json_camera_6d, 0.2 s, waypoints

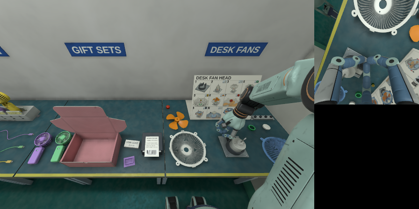R 359 156 629, -13 74 66, -2 -66 75, 5, tips 0 -13 141, 8 5 139, -8 5 139. Base. Camera 708, 0 -67 -74
{"arm": {"position": [0.359, 0.156, 0.629], "rotation": [-0.992, -0.083, -0.096, -0.017, -0.664, 0.748], "gripper": 0.005, "thumb": [0.000, -0.013, 0.141], "index": [0.008, 0.005, 0.139], "middle": [-0.008, 0.005, 0.139]}, "base": [0.000, 0.000, 0.000]}

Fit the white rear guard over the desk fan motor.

{"arm": {"position": [0.305, 0.161, 0.659], "rotation": [-0.974, -0.072, -0.213, -0.121, -0.630, 0.767], "gripper": 0.036, "thumb": [0.000, -0.026, 0.147], "index": [0.023, 0.013, 0.147], "middle": [-0.023, 0.013, 0.147]}, "base": [0.000, 0.000, 0.000]}
